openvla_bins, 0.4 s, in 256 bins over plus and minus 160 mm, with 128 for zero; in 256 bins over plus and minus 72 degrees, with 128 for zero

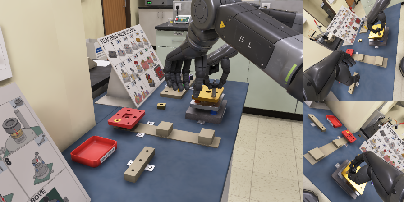R 212 -55 900, 2 92 39, -99 -3 14, 18, tips 15 29 125, 24 61 126, 6 63 126, -9 41 57, -21 40 52. L 96 -31 662, 2 92 40, 39 36 -85, 36, tips 15 -21 124, 21 -72 125, 4 -72 125, -13 -73 121, -27 -75 109. Base. Camera 439, -2 -92 -40

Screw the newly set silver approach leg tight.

128 128 129 130 203 160 8 128 128 128 128 128 128 128 128 128 127 129 128 128 129 127 128 128 128 128 128 128 96 128 128 128 128 128 128 128 128 128 128 128 128 128 128 128 128 128 128
